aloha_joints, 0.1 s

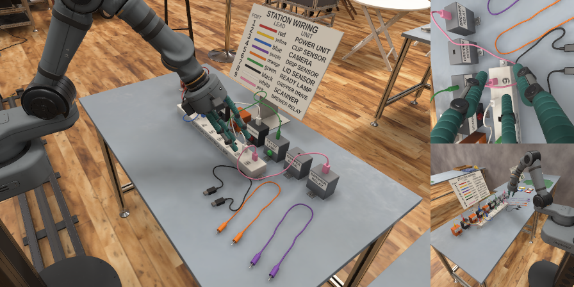R joints 2 25 23 115 -44 15 -115, 627 -258 162, 40 -36 -84, -82 -56 -15, 45. Torso joints 753. Base. Camera 180 -791 694, 45 65 -62, 82 -57 0
[0.030, 0.431, 0.402, 2.012, -0.773, 0.267, -2.002, 0.36, 0.753, 0.000, 0.000, 0.000]

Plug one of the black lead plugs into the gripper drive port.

[0.196, 0.212, 0.428, 1.921, -0.557, 0.507, -2.309, 0.36, 0.755, 0.000, 0.000, 0.000]
